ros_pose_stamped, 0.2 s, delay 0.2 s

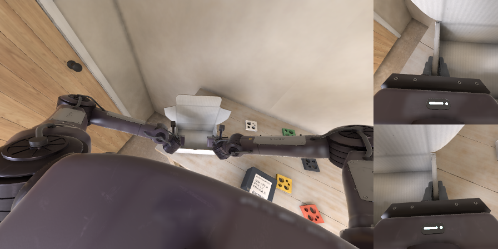R 471 -31 815, 63 14 -76, 28 -96 6, 12. L 395 197 810, 53 21 -82, 28 -96 -6, 15. Base. Camera 114 23 1499, 48 17 -86, 34 -94 0
right_pose: {position: {x: 0.4708, y: -0.0308, z: 0.8148}, orientation: {x: -0.927, y: -0.145, z: -0.346, w: 0.021}}
right_gripper: {position: 0.0119}
left_pose: {position: {x: 0.3947, y: 0.1968, z: 0.8097}, orientation: {x: -0.947, y: -0.125, z: -0.289, w: 0.071}}
left_gripper: {position: 0.0146}
base: {forward: 0.0000, left: 0.0000, turn_left: 0.000}

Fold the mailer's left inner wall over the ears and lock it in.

right_pose: {position: {x: 0.4729, y: -0.0305, z: 0.8131}, orientation: {x: -0.926, y: -0.146, z: -0.348, w: 0.018}}
right_gripper: {position: 0.0095}
left_pose: {position: {x: 0.3977, y: 0.1973, z: 0.8084}, orientation: {x: -0.944, y: -0.125, z: -0.295, w: 0.075}}
left_gripper: {position: 0.0068}
base: {forward: 0.0001, left: -0.0001, turn_left: 0.000}
